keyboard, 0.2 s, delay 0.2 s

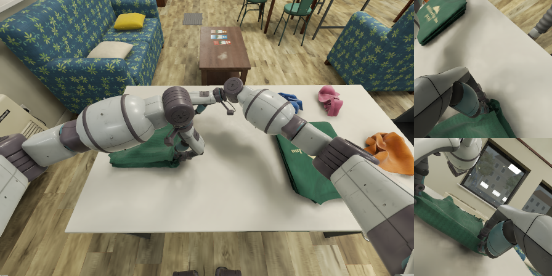R -102 576 539, -55 84 0, -84 -55 0, 3, tips 22 44 154, 31 67 156, 6 67 155. L -104 573 312, -54 84 0, -84 -54 0, 1, tips 21 -44 155, 30 -63 155, 6 -67 156. Base. Head 0 55. Camera 1422, 0 82 57, 100 0 0

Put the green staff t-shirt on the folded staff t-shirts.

R> a6 r21 l1 x3 L> a4 r21 w1 l3 x1
